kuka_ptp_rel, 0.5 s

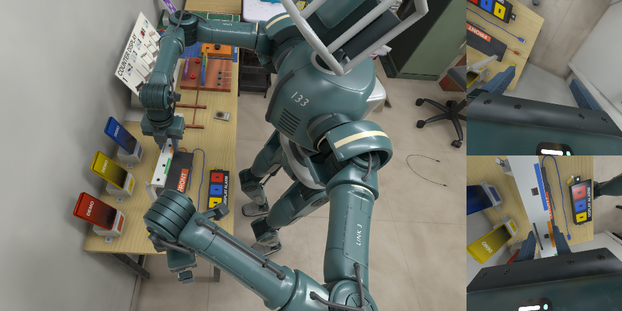R joints 93 20 -90 93 -87 91 3, 454 -31 231, 0 1 -100, -94 34 1, 34. L joints 100 60 -84 102 98 -104 43, 445 306 313, -1 1 -100, 0 100 1, 110. Torso joints 464. Base. Camera 409 456 906, -18 -51 -84, -97 24 6

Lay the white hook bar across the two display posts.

R: PTP_REL {A1 -0.98, A2 -0.75, A3 -0.53, A4 -7.27, A5 -0.94, A6 -0.59, A7 -6.56}
R: GRIP(0.0)
